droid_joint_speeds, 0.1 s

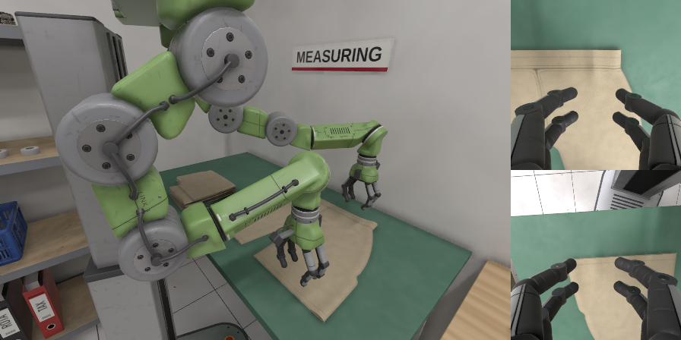R joints -7 -57 53 112 128 137 30, 268 -175 121, 0 0 -100, -27 96 0, 50, tips 18 -33 147, 18 33 147, -18 33 147, -18 -33 147. L joints -15 36 27 30 143 113 -96, 634 46 120, 0 0 -100, 27 -96 0, 50, tips 18 33 146, 18 -33 147, -18 -33 147, -18 32 147. Torso joints 789. Base. Camera 16 -563 566, 31 87 -39, 94 -33 1

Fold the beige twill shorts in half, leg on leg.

[-0.05, -0.01, -0.01, 0.03, -0.01, 0.00, 0.04, 0.60, 0.000, 0.000, 0.000, 0.000, 0.000, 0.000, 0.000, 0.000, 0.000, 0.000, 0.000, 0.000, 0.01, -0.05, 0.05, 0.03, -0.01, 0.03, -0.03, 0.60, 0.000, 0.000, 0.000, 0.000, 0.000, 0.000, 0.000, 0.000, 0.000, 0.000, 0.000, 0.000, 0.000, 0.138, -0.125, 0.06]
